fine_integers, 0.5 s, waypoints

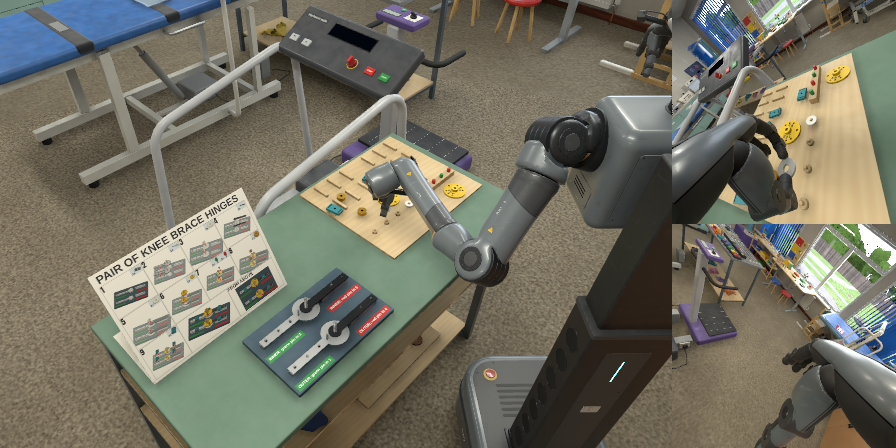R 472 -154 475, 0 -1 -100, 94 -34 0, 96, tips 17 -13 122, 29 106 123, 6 107 125, -18 107 121. L 322 522 92, 2 0 -100, -99 14 -2, 10, tips 17 -27 108, 25 -63 110, 6 -45 64, -14 -42 57. Base. Camera -823 680 1142, 72 -1 -70, -1 -100 0
47174,-15416,47539,25729,17969,-127,9600,1685,-1269,12194,2906,10596,12350,560,10699,12462,-1797,10678,12109,32164,52174,9234,-20547,23594,-139,1018,1731,-2729,10792,2539,-6298,10966,560,-4495,6388,-1351,-4243,5679,0,0,0

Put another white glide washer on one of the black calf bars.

47179,-15397,47551,25726,17965,-122,9600,1682,-1267,12195,2905,10594,12350,560,10697,12462,-1797,10676,12109,15644,64012,9437,-24887,18982,-113,0,1841,-3315,10574,2542,-5756,10702,560,-4498,6377,-1341,-4248,5670,2,2,1
